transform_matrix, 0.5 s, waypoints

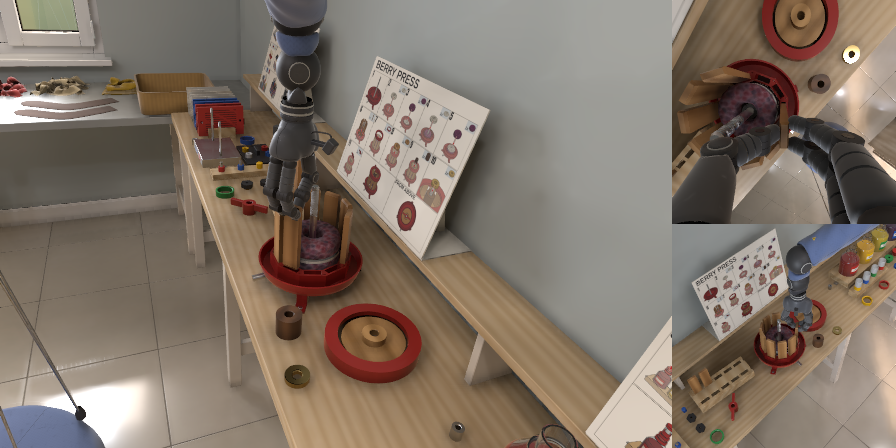R 701 -289 1002, 0 -2 -100, -90 -44 1, 7, tips 0 -15 176, 15 14 178, -15 15 178. Base. Camera 306 -1027 1452, 48 72 -50, 85 -52 8
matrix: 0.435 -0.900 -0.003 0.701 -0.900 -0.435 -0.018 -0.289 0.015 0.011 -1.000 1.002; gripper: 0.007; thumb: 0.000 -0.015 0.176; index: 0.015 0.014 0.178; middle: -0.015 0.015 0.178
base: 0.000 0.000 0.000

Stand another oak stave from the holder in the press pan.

matrix: 0.429 -0.903 -0.005 0.701 -0.903 -0.429 -0.025 -0.290 0.020 0.015 -1.000 0.969; gripper: 0.000; thumb: 0.000 0.000 0.170; index: 0.015 0.001 0.173; middle: -0.015 0.005 0.173
